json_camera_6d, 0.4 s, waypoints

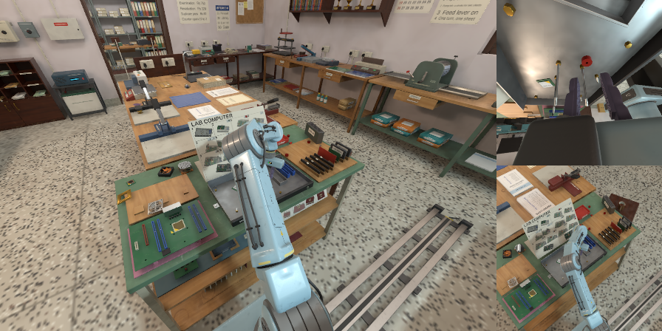R 75 38 906, -11 91 40, 88 28 -39, 29. Base. Camera 667, 0 -79 -62
{"arm": {"position": [0.075, 0.038, 0.906], "rotation": [0.468, -0.303, 0.830, 0.876, 0.281, -0.392], "gripper": 0.029}, "base": [0.000, 0.000, 0.000]}

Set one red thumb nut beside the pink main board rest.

{"arm": {"position": [0.068, 0.086, 0.923], "rotation": [0.604, -0.267, 0.751, 0.783, 0.372, -0.498], "gripper": 0.029}, "base": [0.000, 0.000, 0.000]}
